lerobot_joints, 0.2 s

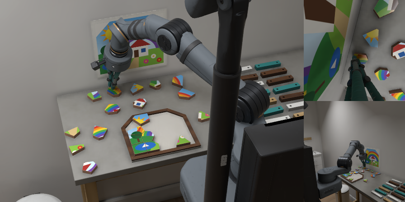R joints 11 -43 60 56 -19 53 52, 716 268 811, 30 12 -95, -47 -84 -25, 4. Torso joints 674. Base. Camera -728 488 1947, 74 -19 -64, -27 -96 -2
{"j1.pos": 10.8, "j2.pos": -43.1, "j3.pos": 60.1, "j4.pos": 56.5, "j5.pos": -18.6, "j6.pos": 52.8, "j7.pos": 51.8, "grip.pos": 3, "t1.pos": 674.0, "forward.pos": 0.0, "left.pos": 0.0, "turn_left.pos": 0.0}

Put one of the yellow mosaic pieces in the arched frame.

{"j1.pos": 11.2, "j2.pos": -43.6, "j3.pos": 60.3, "j4.pos": 56.9, "j5.pos": -18.4, "j6.pos": 51.9, "j7.pos": 52.2, "grip.pos": 5, "t1.pos": 674.0, "forward.pos": -0.2, "left.pos": 0.0, "turn_left.pos": 0.0}
